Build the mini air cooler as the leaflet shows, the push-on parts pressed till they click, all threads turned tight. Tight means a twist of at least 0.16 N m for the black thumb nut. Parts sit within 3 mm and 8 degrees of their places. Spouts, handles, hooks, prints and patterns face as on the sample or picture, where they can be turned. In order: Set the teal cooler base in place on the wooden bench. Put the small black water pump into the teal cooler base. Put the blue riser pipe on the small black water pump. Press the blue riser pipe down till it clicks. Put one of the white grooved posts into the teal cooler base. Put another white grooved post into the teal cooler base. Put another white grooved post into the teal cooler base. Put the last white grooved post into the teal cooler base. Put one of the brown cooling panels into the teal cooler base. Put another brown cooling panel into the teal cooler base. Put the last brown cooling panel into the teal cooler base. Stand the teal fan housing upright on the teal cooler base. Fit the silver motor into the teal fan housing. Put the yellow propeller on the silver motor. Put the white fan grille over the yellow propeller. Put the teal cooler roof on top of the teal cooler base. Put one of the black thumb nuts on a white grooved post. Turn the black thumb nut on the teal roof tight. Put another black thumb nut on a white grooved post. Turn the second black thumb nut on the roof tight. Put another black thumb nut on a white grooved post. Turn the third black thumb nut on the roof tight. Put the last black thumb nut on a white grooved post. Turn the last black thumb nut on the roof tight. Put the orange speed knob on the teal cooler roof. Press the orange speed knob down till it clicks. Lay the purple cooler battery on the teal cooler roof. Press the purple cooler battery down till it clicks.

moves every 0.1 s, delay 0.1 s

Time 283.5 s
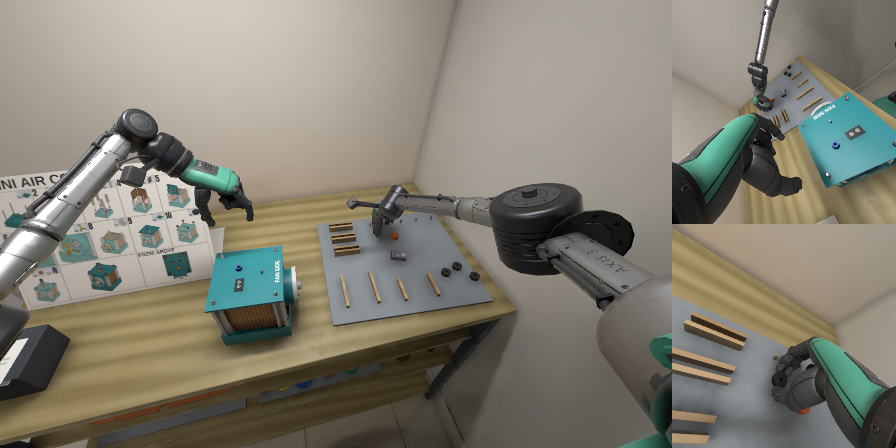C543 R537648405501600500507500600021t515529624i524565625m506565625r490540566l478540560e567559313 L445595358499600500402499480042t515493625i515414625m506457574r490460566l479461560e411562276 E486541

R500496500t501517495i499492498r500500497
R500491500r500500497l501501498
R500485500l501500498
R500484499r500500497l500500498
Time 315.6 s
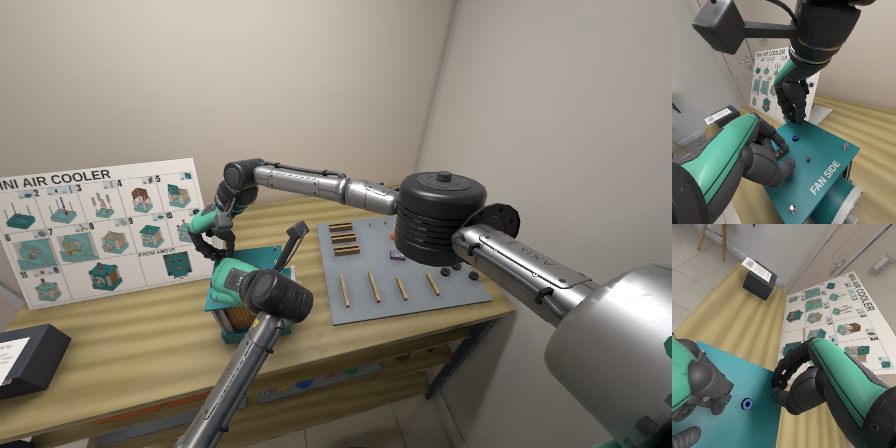C542 R437613350501600500400501500018t516526624i524559626m505559625r491540561l479540555e533553313 L457613332490587549595523478004t517466623i516438625m506457574r490460566l478461559e445607235 E486541

R500503503500506500500 Lt486523502
R500503504500517499500 Lt486523503
R500503504500526500500t501523493i497488495m500489495r499501499l500501499e513487507 Lt486522503
R500503504500530500500t503526492i497486495m500487494
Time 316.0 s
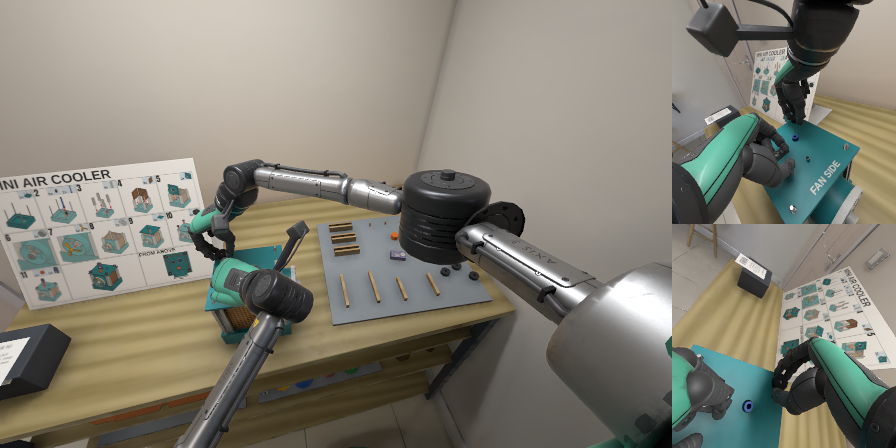C542 R438613350501600501400501505017t515526624i524559626m505559625r491540558l479540553e535552314 L457613332490587549595523478004t517466623i516438625m506457574r490460566l478461559e445607235 E486541

R501503505500530500500t505528490i497485494m500486493l500501499
R501503505500531500500t507530489m500484492r500501499l500501499
R501503505500527500500t508530489 Lt485524501
R501503504500520499500r500502499
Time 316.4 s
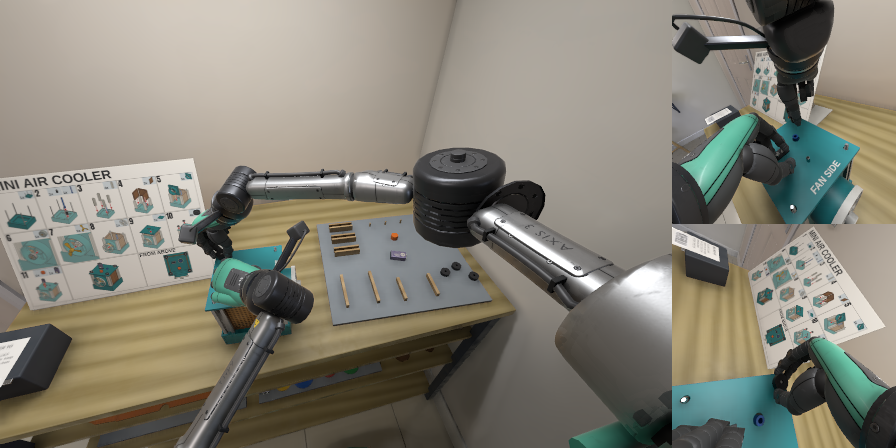C542 R438613350501600500412501548017t511527624i524558626m506560625r490541557l478541552e538547316 L457613333490587549595523478003t517465624i516438625m506457574r490460566l478461559e445607235 E486541

R501502504499513499500
R501502504499511499500t511529489m498483491 L498518502t485524502
R501503504500511499500 Lt485525502
R501503504500511499500e495495499 Lt485524502
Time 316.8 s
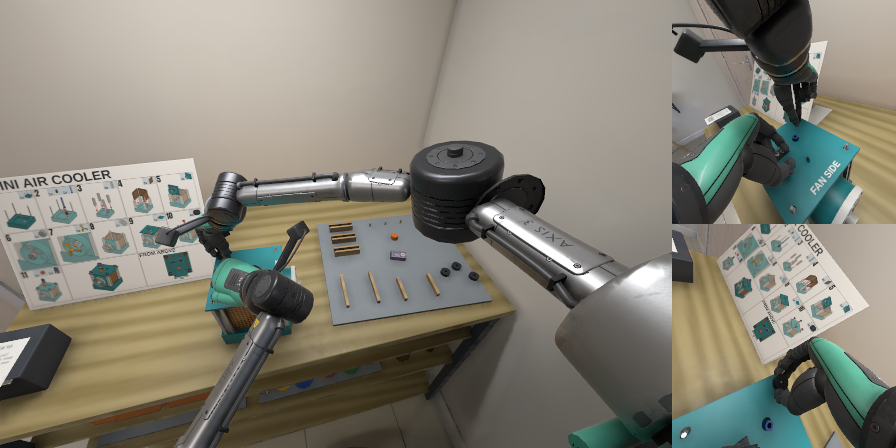C542 R438613350501600500424501565017t510527624i524557626m506560625r490543556l478542551e536545316 L457613332490587549595523478004t517466623i516438625m506457574r490460566l478461559e445607235 E486541

R500501503499497500500e502500500
hold
Rt511530489i497485493
hold
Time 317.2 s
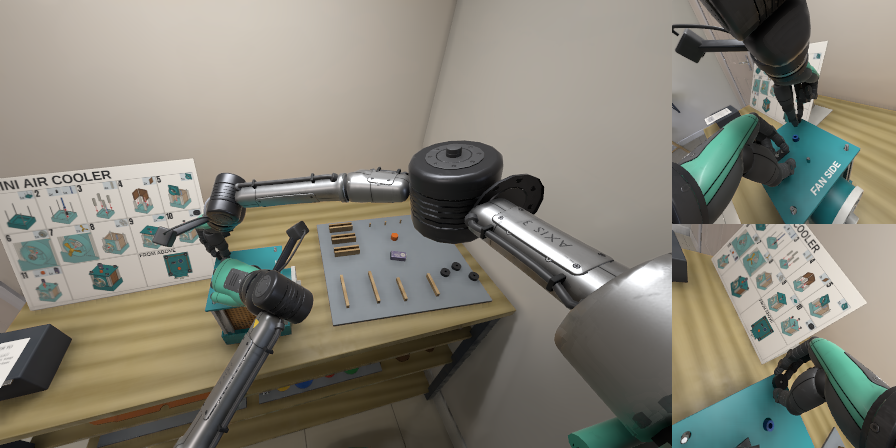C542 R438614350501600500425501566017t513527624i524558626m505560625r490543556l478542551e536546316 L457613332490587549595523478004t517466623i516438625m506457574r490460566l478461559e445607235 E486541

hold
R500502502500507499500
R500502502501514499500
R501502502501519499500 Lt485525501
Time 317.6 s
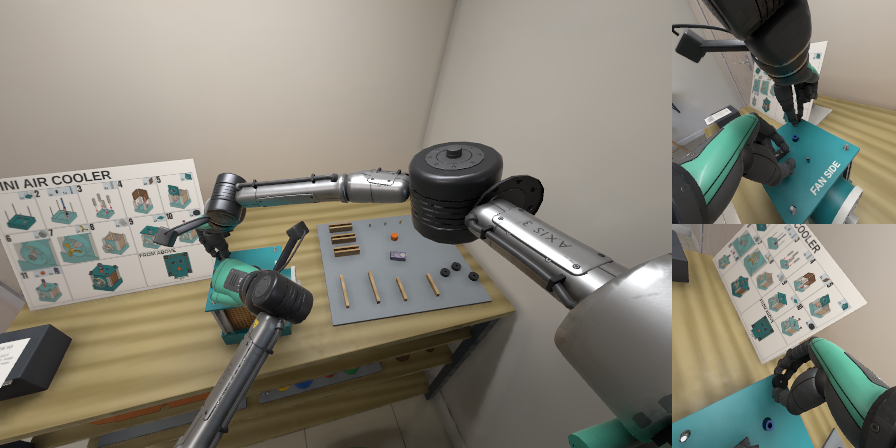C542 R438614350501600500427501568017t513527624i525558625m505560625r490543556l478542551e536546315 L457613332490587549595523478004t517466623i516438625m506457574r490460566l478461559e445607235 E486541

R501502503500518500500
R500502503499512500500
Lt485524502
R500502502500502499500t512529489
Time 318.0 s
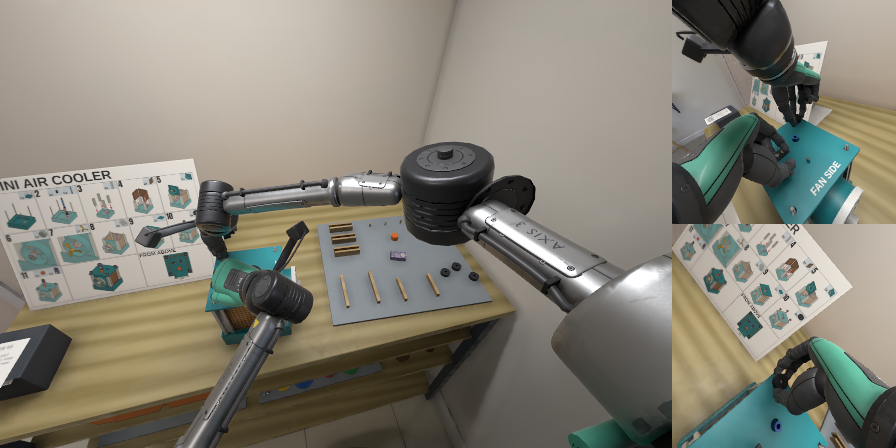C542 R438614351501600501442500581016t512527624i525558625m505560625r490543556l478542551e534546315 L457613332490587549595523478004t517467623i516438625m506457574r490460566l478461559e445607235 E486541

hold
Lt485524502
Rt506515496i497492497m500491496
Rt499500500i500499500m500499500
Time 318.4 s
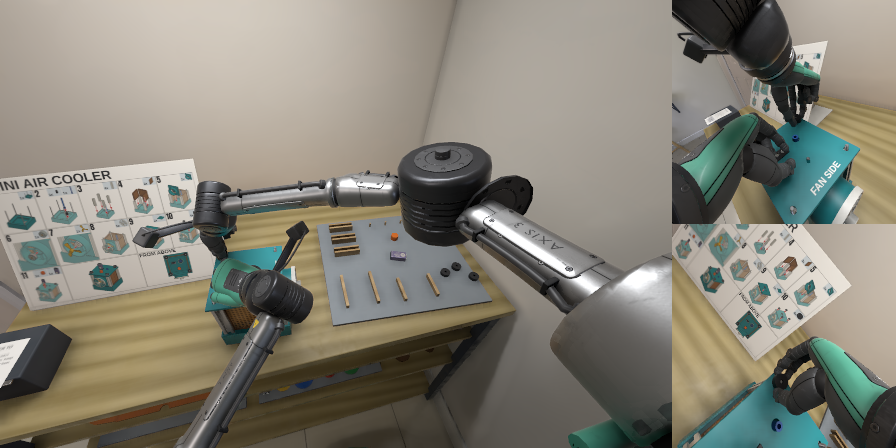C542 R438614351501600501443500582016t513527624i525558625m505560625r490543556l478542551e533546315 L457613332490587549595523478004t517466623i516438625m506457574r490460566l478461559e445607235 E486541

Rt500499500i500501500m500501500
Rt501499500i500501500m500501500
Rt501498500i500502500m500501500 Lt485525501
R500502503t501497500i500502500m500502500
Rt502494500i500511499m500508499r500500503l500499501
